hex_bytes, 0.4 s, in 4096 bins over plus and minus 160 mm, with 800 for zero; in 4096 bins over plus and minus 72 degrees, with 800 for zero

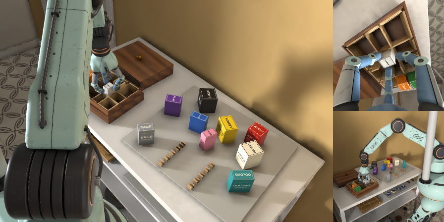R -176 743 862, 5 100 3, -99 5 16, 40, tips 0 -28 146, 24 13 146, -24 14 146. Base. Camera 824, 4 71 71, 100 -5 0

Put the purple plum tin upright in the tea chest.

85569A67980080080097680078680086E84380579D846801800800800
